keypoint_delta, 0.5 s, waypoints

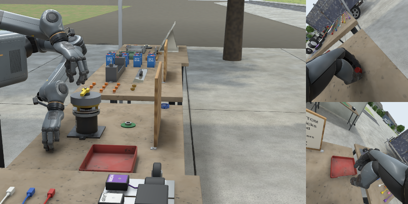R -267 299 1360, 1 100 0, 77 0 -64, 33, tips 17 22 123, 26 71 125, 6 72 125, -13 41 67. L -390 574 1417, 0 100 0, -4 0 100, 13, tips 16 -31 123, 25 -62 125, 6 -60 124, -14 -43 56. Base. Camera 591, 0 27 96, 100 -1 0

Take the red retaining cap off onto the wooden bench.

R500500500t500500501i500500500m500500500r500500500 L500497500500500511501500490t500508500i501493500m500492500r500500502
